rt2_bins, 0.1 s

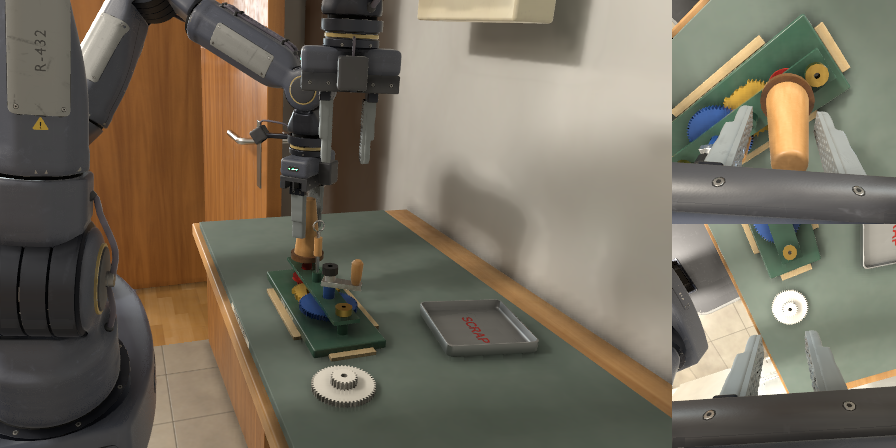R 403 -146 1188, 0 0 -100, 94 -34 0, 35. L 447 80 1015, 0 0 -100, 73 69 0, 52. Base. Camera 106 -772 1330, 40 86 -32, 91 -40 5

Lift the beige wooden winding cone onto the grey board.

0 128 128 128 128 128 128 174 129 128 128 129 129 128 134 128 128 128
